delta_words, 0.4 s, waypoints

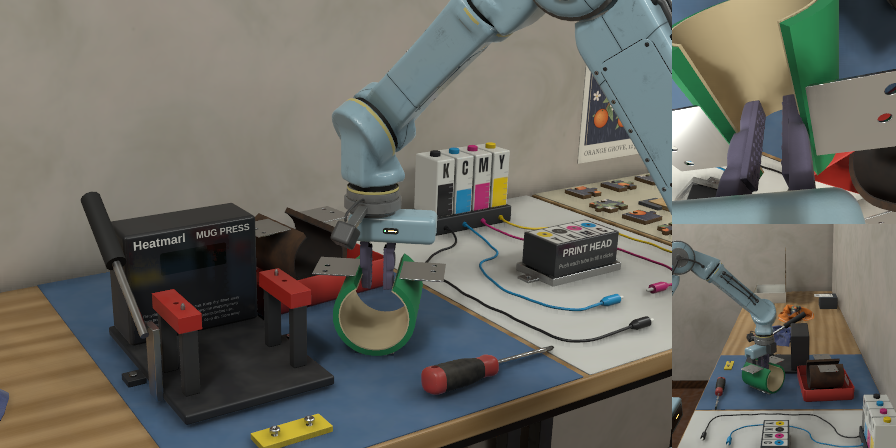R 46 416 1067, 0 100 0, -99 0 16, 15. Camera 497, 0 31 95, 100 0 0

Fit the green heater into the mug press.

R up 3 tipaway 0 open 14
